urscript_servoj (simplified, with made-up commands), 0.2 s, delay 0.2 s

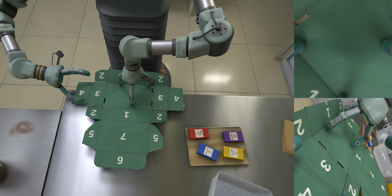R joints 53 63 -74 95 -45 63 126, 446 -185 74, 3 96 -29, 87 13 49, 128, tips 0 -71 147, 63 36 146, -63 36 146. L joints 86 16 -102 110 -136 95 66, 443 16 17, 16 0 -99, 99 -3 16, 121, tips 0 69 147, 59 -34 146, -59 -34 147. Torso joints 363. Base. Camera 867 75 789, -45 0 -89, -4 100 2
right: servoj([0.9234, 1.0965, -1.2842, 1.6650, -0.7941, 1.0930, 2.1994])
right: rq_move(25)
right: set_thumb([0.000, -0.071, 0.147])
right: set_index([0.063, 0.036, 0.146])
right: set_middle([-0.063, 0.036, 0.146])
left: servoj([1.5091, 0.2868, -1.7814, 1.9235, -2.3724, 1.6628, 1.1554])
left: rq_move(37)
left: set_thumb([0.000, 0.069, 0.147])
left: set_index([0.059, -0.034, 0.146])
left: set_middle([-0.059, -0.034, 0.147])
set_torso([0.363])
set_base([0.000, 0.000, 0.0000])

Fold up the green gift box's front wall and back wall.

right: servoj([1.0690, 0.8849, -1.3485, 1.2924, -0.9087, 1.3742, 2.1731])
right: rq_move(23)
right: set_thumb([0.000, -0.072, 0.147])
right: set_index([0.063, 0.037, 0.146])
left: servoj([1.5074, 0.2826, -1.8063, 1.9598, -2.4434, 1.6678, 1.2157])
left: rq_move(39)
left: set_thumb([0.000, 0.067, 0.147])
left: set_index([0.059, -0.034, 0.147])
left: set_middle([-0.061, -0.031, 0.148])
set_base([0.000, 0.000, 0.0004])
